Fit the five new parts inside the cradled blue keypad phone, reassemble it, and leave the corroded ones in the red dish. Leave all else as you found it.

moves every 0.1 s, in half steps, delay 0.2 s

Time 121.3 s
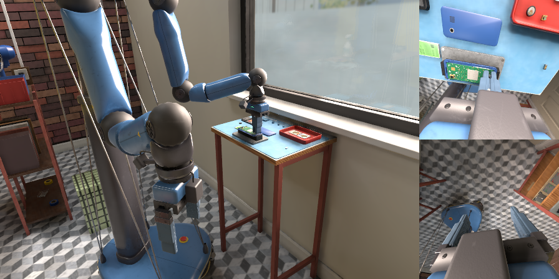C523 R484601362500600500463500407094e438566424 L546617531500600500553500415004e469572549

L521474498
L543478496
L571488494
L592500492500498500500
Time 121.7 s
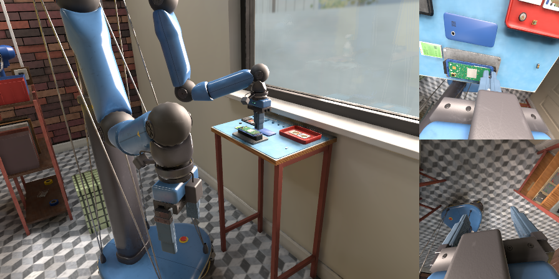C523 R483601362500600500463500407094e438566424 L551612531500600500553500415004e475571547

L601510490
L603518489
L599524489
L590524493
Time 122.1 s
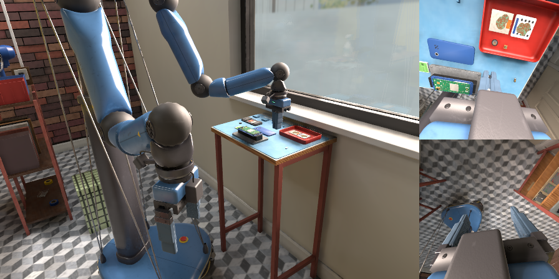C523 R484601362500600500463500407094e438566424 L573614528499600500554501416004e495565544

L564518496501498498500
L538512497
L518506497
hold
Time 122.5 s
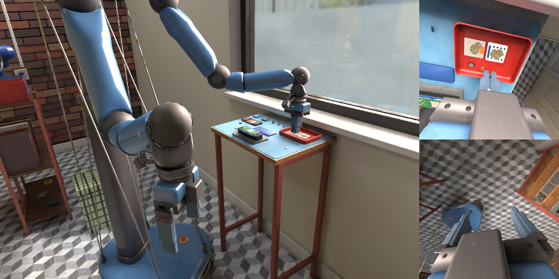C523 R484601362500600500463500407094e438566424 L588619527499600500555501416004e509557542

L500500500
hold
hold
L501510502500502500500
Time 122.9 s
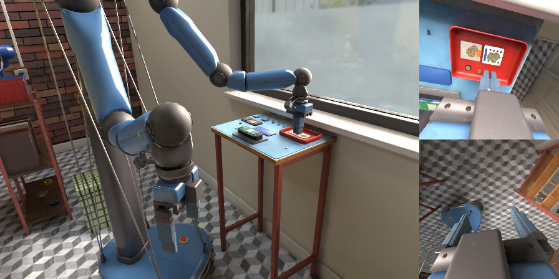C523 R483601362500600500463500407094e438566424 L588619527500600500555500416004e510556541

L503520503500504500500
L504522501
L500522500
L500516500
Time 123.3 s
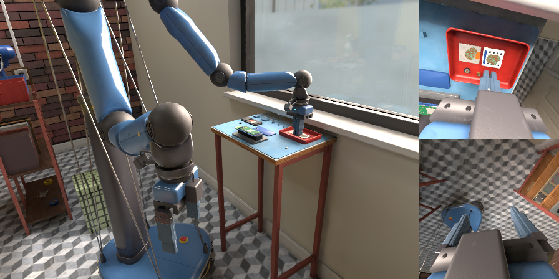C523 R484601362500600500463500407094e438566424 L589622527500600500553501415004e511555541

L500510500
hold
L498502499500500500505
hold
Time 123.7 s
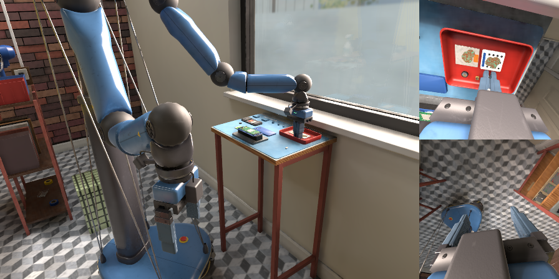C523 R484601362500600500463500407094e438566424 L589625527500600500553500415004e511555541

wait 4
L498502499500500500510
hold
hold
hold
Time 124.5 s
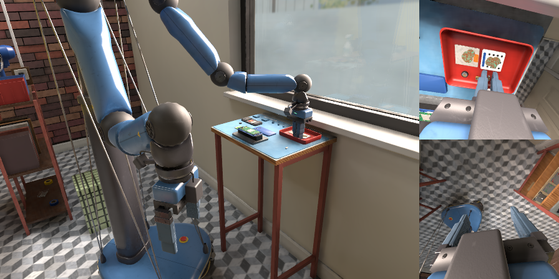C523 R484601362500600500463500407094e438566424 L589625527500600500553500415014e511555541

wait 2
L500486500
L500474500500500500503
L500466500
L497464497
L488476484500496500500
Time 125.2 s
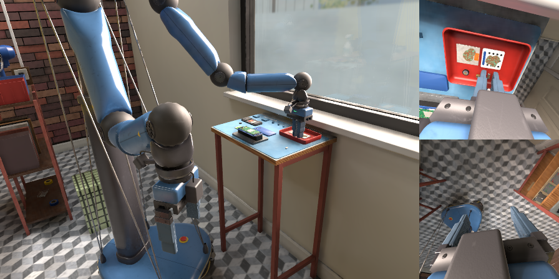C523 R484601362500600500463500407094e438566424 L589620527500600500553500415015e510556541

L476492468500490500500
L459500448500486500500
L448502435500482500500
L446514434500482500500
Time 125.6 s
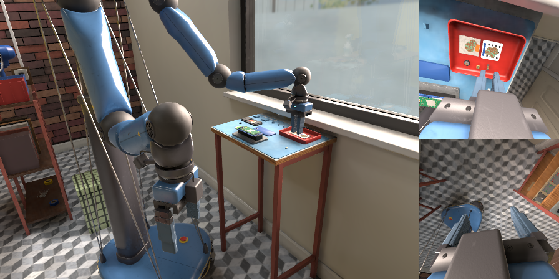C523 R484601362500600500463500407094e438566424 L585617522500600500557500418017e506558539

L454522443498484499500
L470524460498488501500
L485520479499494502500
L496510493
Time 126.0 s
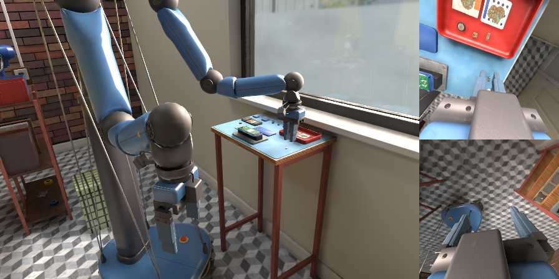C523 R483601362500600500463500407094e438566424 L574621508500600500568500427017e499562536

hold
hold
hold
hold
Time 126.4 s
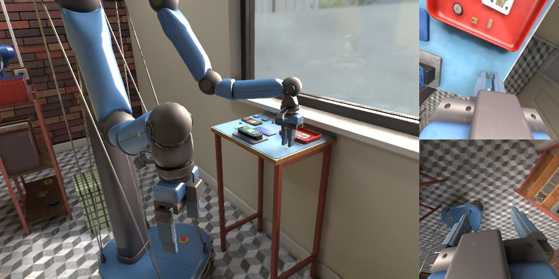C523 R484601362500600500463500407094e438566424 L573623507500600500569500427017e499562535

hold
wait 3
L498508499500494500500
L496514499500490500496
L498514499
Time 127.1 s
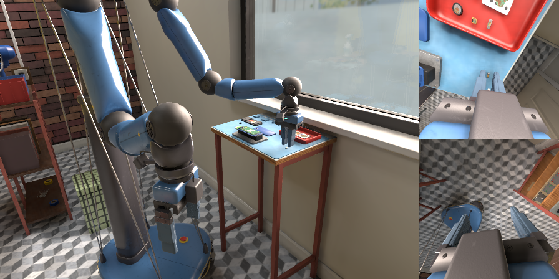C523 R484601362500600500463500407094e438566424 L573623507500600500569500428017e499562535

L499510502
L500504500
L500500500500500500496
hold
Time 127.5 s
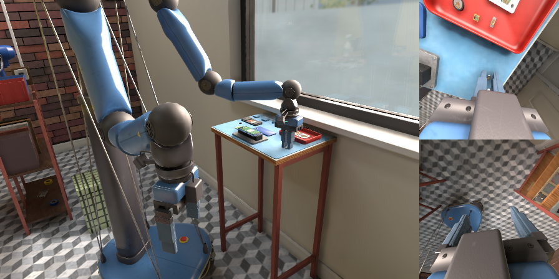C523 R484601362500600500463500407094e438566424 L573626507500600500572500430013e499562535

L500500500500500500497
hold
hold
L498488501
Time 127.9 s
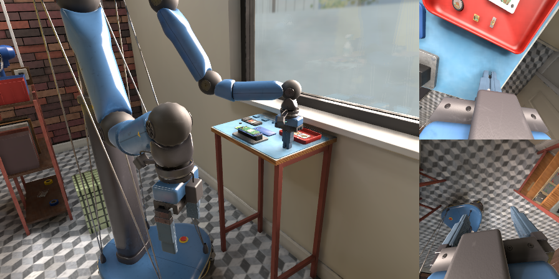C523 R484601362500600500463500407094e438566424 L573626507500600500572500430005e499562535

L495472503500500500497
L486452513500504500500
L474440526500508500500
L457450541500510500505
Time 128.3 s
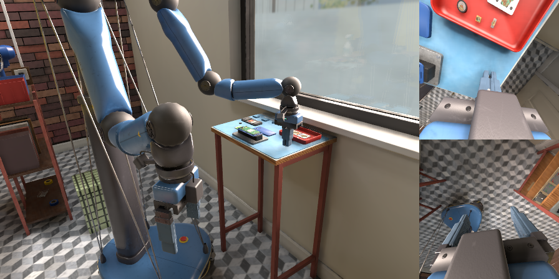C523 R484601362500600500463500407094e438566424 L572619508500600500571500429004e497563536

L440468555500514500500
L432486561500516500500
L431498563502518501500
L434506560501518502500
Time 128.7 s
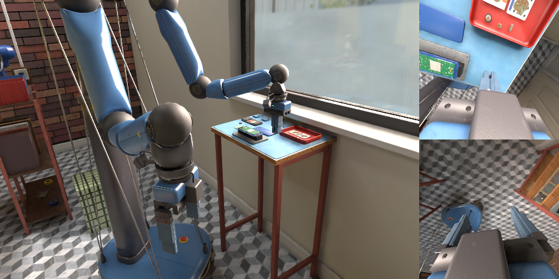C523 R484601362500600500463500407094e438566424 L560612519501600499563499422004e484568543

L442512554499514502500
L458514538500510500500
L475512522502506501500
L490506512
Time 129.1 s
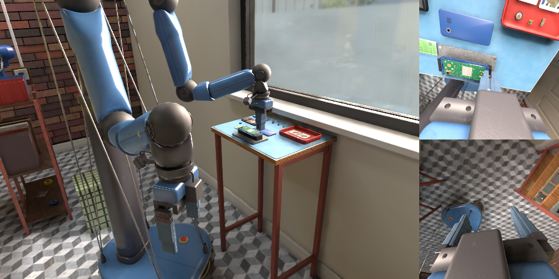C523 R483601362500600500463500407094e438566424 L547614531500600500554499416004e471572548

L497502503
hold
hold
hold
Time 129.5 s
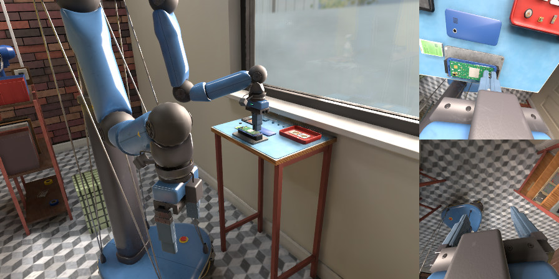C523 R484601362500600500463500407094e438566424 L546615532500600500553500415004e470572548

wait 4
L500504500
L500508500
L498510499
L498510499
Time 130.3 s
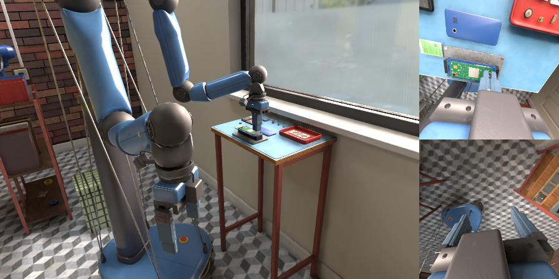C523 R484601362500600500463500407094e438566424 L546615531500600500553500415004e469572549

L500508500
L500506500
hold
hold
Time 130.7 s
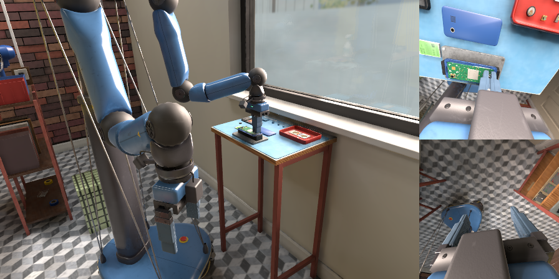C523 R484601362500600500463500407094e438566424 L546617531500600500553500415004e469572549

hold
hold
hold
hold
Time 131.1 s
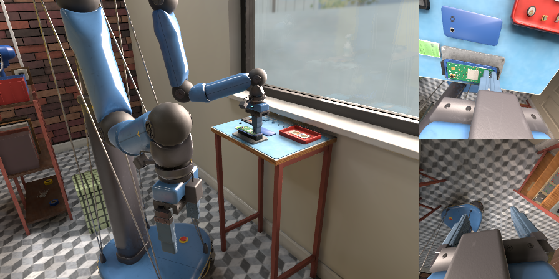C523 R483601362500600500463500407094e438566424 L546617531500600500553500415004e469572549

L500500500500500500510
hold
hold
hold
hold
